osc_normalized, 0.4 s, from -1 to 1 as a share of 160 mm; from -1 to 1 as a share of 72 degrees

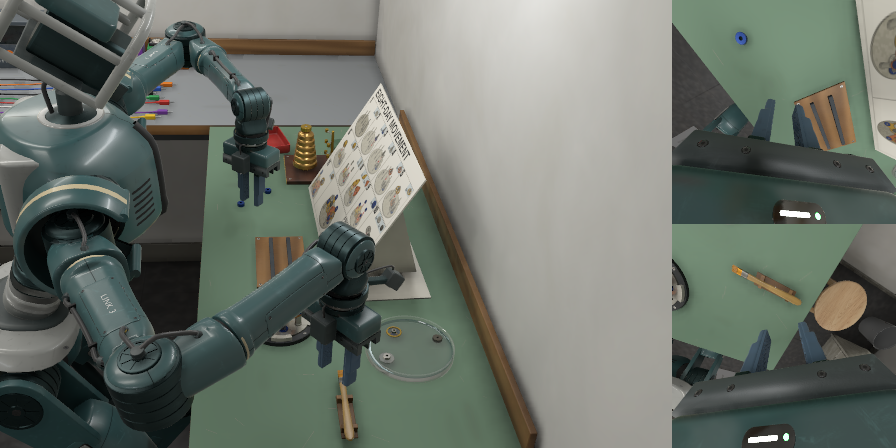R 400 -369 141, 0 0 -100, 56 -83 0, 40. L 333 209 84, 0 -1 -100, 73 -68 0, 26. Base. Camera 201 -1179 935, 18 82 -55, 98 -19 5

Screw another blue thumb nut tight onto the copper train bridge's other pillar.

[0.000, 0.000, 0.000, 0.000, 0.000, 0.000, 0.28, -0.074, 0.508, -0.159, 0.000, 0.001, 0.374, 0.53, 0.000, 0.000, 0.000]
